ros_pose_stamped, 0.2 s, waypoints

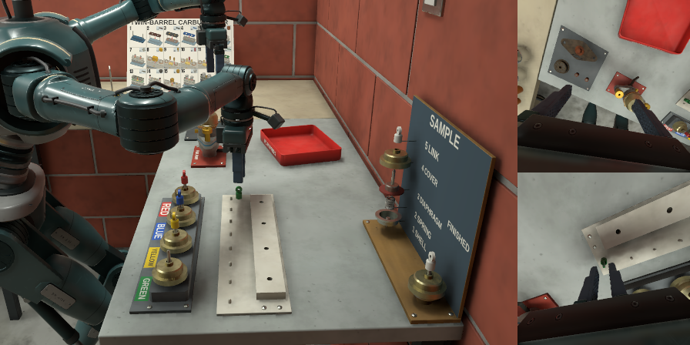R 433 -248 63, 1 1 -100, -41 -91 -2, 19. L 466 120 205, 0 0 -100, 0 -100 0, 110. Base. Camera 186 -1189 504, 27 87 -41, 96 -29 0
right_pose: {position: {x: 0.4328, y: -0.2485, z: 0.0630}, orientation: {x: -0.978, y: 0.208, z: -0.003, w: 0.008}}
right_gripper: {position: 0.0191}
left_pose: {position: {x: 0.4657, y: 0.1197, z: 0.2053}, orientation: {x: -1.000, y: -0.001, z: 0.000, w: 0.000}}
left_gripper: {position: 0.1100}
base: {forward: 0.0000, left: 0.0000, turn_left: 0.000}

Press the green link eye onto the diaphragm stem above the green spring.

right_pose: {position: {x: 0.4327, y: -0.2483, z: 0.0630}, orientation: {x: -0.978, y: 0.209, z: -0.003, w: 0.008}}
left_pose: {position: {x: 0.4654, y: 0.1198, z: 0.2049}, orientation: {x: -1.000, y: -0.001, z: 0.000, w: 0.000}}
base: {forward: 0.0001, left: 0.0001, turn_left: 0.000}
